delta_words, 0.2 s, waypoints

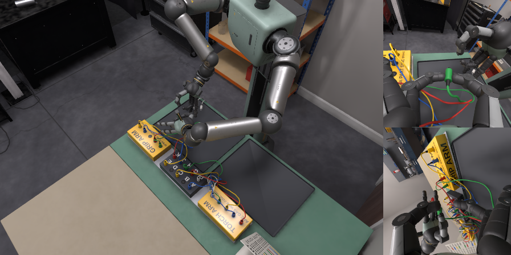R -73 1120 941, -58 52 -62, 56 81 16, 23, tips 0 -21 128, 23 103 129, 0 19 130, -23 102 129. L -79 1105 870, -30 46 84, 89 -18 41, 8, tips 0 16 129, 23 -103 128, 0 -10 131, -23 -104 128. Base. Camera 1271, -1 81 59, 100 1 0

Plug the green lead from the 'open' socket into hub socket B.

R left 1 tipaway 0 close 1t500500500i500499500m500500500r500500500 L right 2 up 2 near 38 tipnear 12 cw 8 tipleft 14 close 8t500491495i500500500m500515491r500500500 B500500500
